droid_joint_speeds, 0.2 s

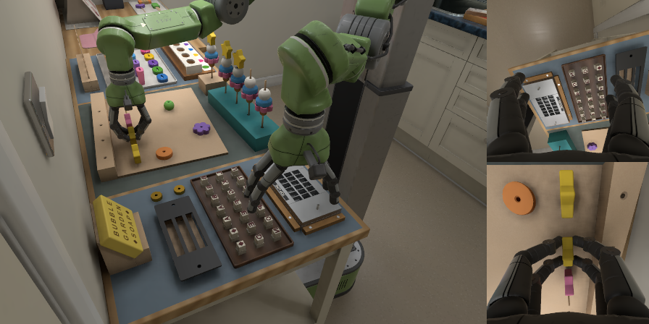R joints -19 28 20 42 148 105 164, 600 -15 46, 5 4 -100, 100 3 6, 10, tips 18 -13 146, 18 13 146, -18 13 146, -18 -13 146. L joints 41 -34 78 65 125 141 -106, 347 425 147, 0 0 -100, 98 -18 0, 126, tips 18 74 147, 18 -74 147, -18 -74 147, -18 74 147. Torso joints 841. Base. Camera 581 799 576, -27 -72 -64, -94 34 2

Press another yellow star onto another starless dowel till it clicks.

[-0.01, -0.19, 0.32, 0.19, -0.22, 0.45, -0.21, 1.00, 0.000, 0.019, -0.015, 0.000, -0.024, -0.024, 0.000, -0.025, -0.027, 0.000, 0.025, -0.027, 0.00, -0.01, 0.00, 0.01, 0.00, 0.00, 0.00, 0.00, 0.000, 0.000, 0.000, 0.000, 0.000, 0.000, 0.000, 0.000, 0.000, 0.000, 0.000, 0.000, 0.000, 0.000, 0.000, 0.00]
